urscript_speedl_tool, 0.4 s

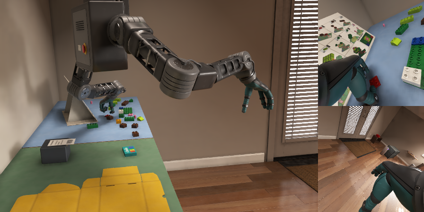R 385 314 1221, 0 100 0, 89 0 45, 96, tips 15 -12 123, 21 106 124, 4 106 125, -13 107 122. L -369 534 2031, -2 100 1, 86 2 -50, 26, tips 17 -18 106, 16 -76 107, 6 -44 74, -10 -40 66. Base. Camera 1334, -1 23 97, 100 3 0

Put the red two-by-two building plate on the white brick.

speedl(in_tool([0.000, 0.000, 0.000, 0.00, 0.00, 0.00]), a=5) # right
rq_move(0) # right
set_thumb([0.000, 0.000, 0.000]) # right
set_index([0.000, 0.000, 0.000]) # right
set_middle([0.000, 0.000, 0.000]) # right
set_ring([0.000, 0.000, 0.000]) # right
speedl(in_tool([0.001, 0.003, 0.047, 0.00, -0.01, -0.01]), a=5) # left
rq_move(201) # left
set_thumb([0.001, -0.011, -0.001]) # left
set_index([0.001, 0.013, 0.000]) # left
set_middle([0.000, 0.000, 0.000]) # left
set_ring([0.000, 0.000, 0.000]) # left
set_base([0.000, 0.000, 0.000])
